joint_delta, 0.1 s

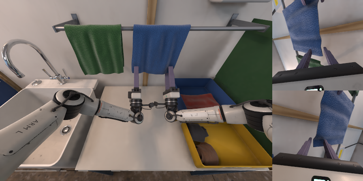R joints 69 34 -118 90 -62 -96 43, 613 -193 1060, 83 0 56, -56 0 83, 54. L joints 71 2 -123 76 -45 -104 34, 602 -2 1066, 83 0 56, 56 0 -83, 54. Torso joints 388. Base. Head 0 45. Camera 151 0 1359, 71 0 -71, 0 -100 0

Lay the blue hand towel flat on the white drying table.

R511508502519505505490500 L504513519520488509482500 T499 B500500500 E501500
